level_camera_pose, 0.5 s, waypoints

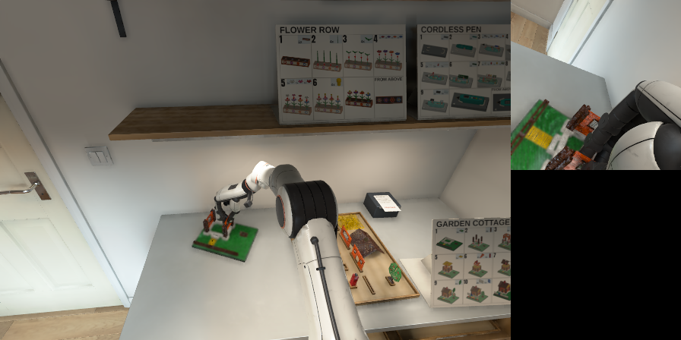R -119 724 734, -8 100 1, -93 -8 35, 0, tips 21 57 176, 33 75 178, 9 76 178, -15 61 79, -31 59 72. Base. Camera 823, 0 54 84, 100 0 0
R470681433492600501407492535000t500500500i500500500m500500500r500500500l500500500 B500500500

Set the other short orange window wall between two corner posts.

R470684433492600501407492535000t503528489i497486494m499489495l501500501
